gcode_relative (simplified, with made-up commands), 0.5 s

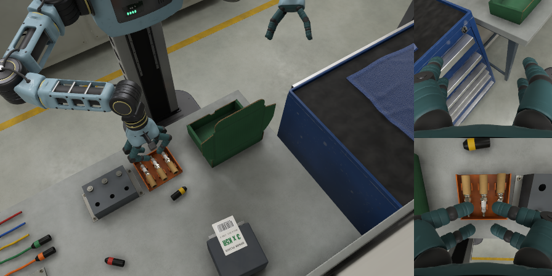R 522 -202 86, 21 1 -98, 4 -100 -1, 21, tips 19 -19 109, 19 19 109, -19 19 109, -19 -19 109. L 391 380 140, 63 -49 -60, -73 -65 -22, 112, tips 19 66 131, 19 -66 131, -19 -66 131, -19 66 131. Base. Camera 1015 -265 935, -46 23 -86, 51 86 -5

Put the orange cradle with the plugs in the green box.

T1 G91 G1 X0.0 Y0.0 Z0.0 A0.0 B0.0 C0.0 S111.7
T1 M100 (thumb) 0.0 -74.0 4.9
T1 M100 (index) 0.0 74.8 3.9
T1 M100 (middle) 0.0 74.8 4.0
T1 M100 (ring) 0.0 -74.8 4.1
